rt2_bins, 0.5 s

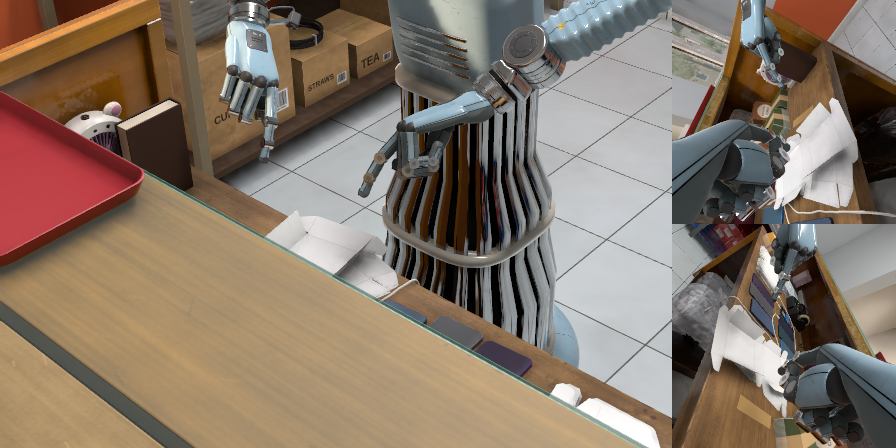R 461 -86 145, 38 -24 -90, 48 87 -3, 0, tips 34 119 86, 32 167 127, 6 63 70, -9 58 63, -22 57 57. L 422 234 143, 37 29 -88, -57 82 3, 0, tips 35 -119 86, 32 -167 128, 6 -63 69, -10 -58 62, -22 -57 56. Camera 1421 1104 1018, -57 -59 -57, -69 72 -5

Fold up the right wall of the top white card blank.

1 128 128 128 128 128 128 255 128 128 128 128 128 128 128 128 128 128 128 128 128 128 128 128 128 128 128 128 128 255 128 128 128 128 128 128 128 128 128 128 128 128 128 128 128
